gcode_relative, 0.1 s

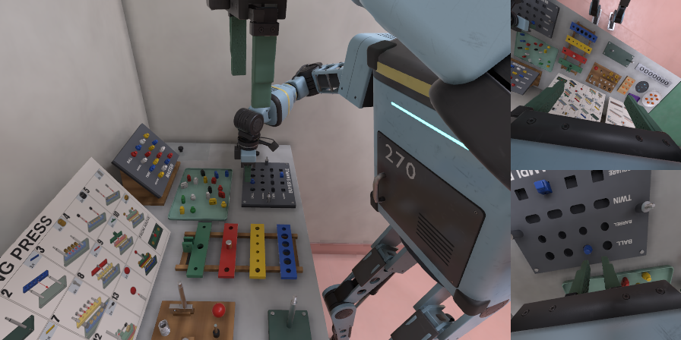R 334 -426 54, 1 0 -100, 21 98 0, 22. L 431 -12 524, 0 0 -100, 0 100 0, 110. Base. Camera 511 327 632, -21 -78 -58, -97 25 2

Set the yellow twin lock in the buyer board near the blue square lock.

T1 G91 G1 X21.2 Y9.5 Z0.1 A0.1 B0.0 C1.5 S22.5
